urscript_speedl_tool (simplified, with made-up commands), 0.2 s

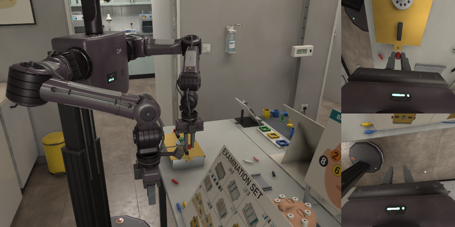R -73 546 677, 0 100 0, 18 0 -98, 28. L 65 580 1054, 0 100 1, 98 0 21, 15. Base. Camera 709, -1 38 93, 100 3 0

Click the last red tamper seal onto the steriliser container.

right: speedl(in_tool([0.000, 0.000, 0.000, 0.00, 0.00, 0.00]), a=5)
right: rq_move(191)
left: speedl(in_tool([-0.002, 0.004, 0.077, 0.04, 0.03, -0.04]), a=5)
left: rq_move(254)
set_base([0.000, 0.000, 0.00])
